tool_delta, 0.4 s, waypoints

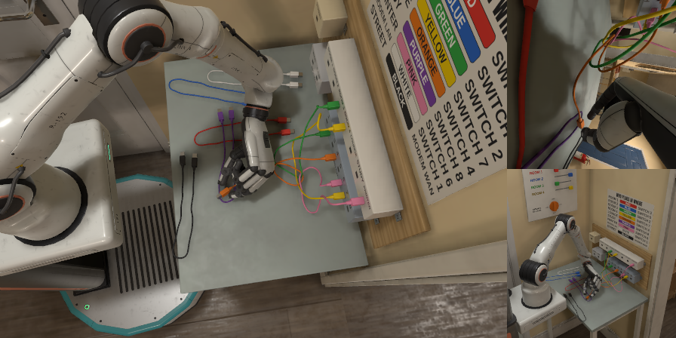R -75 885 256, -69 52 -50, 61 3 -79, 9, tips 21 46 176, 22 89 178, 9 62 105, -14 57 94, -30 55 85. Camera 920, -1 95 32, 100 1 0

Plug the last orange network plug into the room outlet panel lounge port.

R500500509500500500501t500499500i500501500m500500500r500500500l500500500
